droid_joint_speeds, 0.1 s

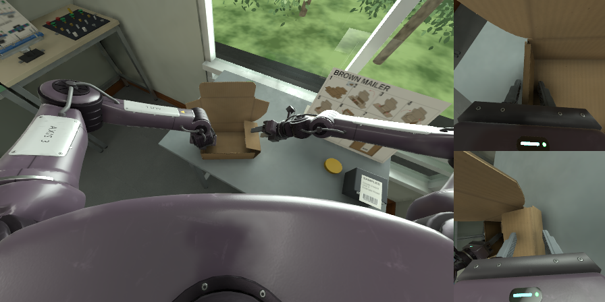R joints 77 61 -112 104 -18 1 -47, 509 -147 89, 37 57 -73, 0 -79 -62, 54. L joints 80 23 -117 95 -58 -41 -24, 504 116 28, 46 15 -88, -2 -98 -17, 36. Torso joints 769. Base. Head 0 63. Camera 116 -2 680, 45 0 -89, 0 -100 0

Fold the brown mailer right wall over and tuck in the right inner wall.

[0.03, -0.19, -0.07, 0.04, 0.08, -0.18, 0.14, 0.50, 0.00, -0.01, 0.00, 0.00, -0.01, -0.01, 0.01, 0.68, 0.001, 0.000, 0.000, 0.00, 0.00, 0.00]
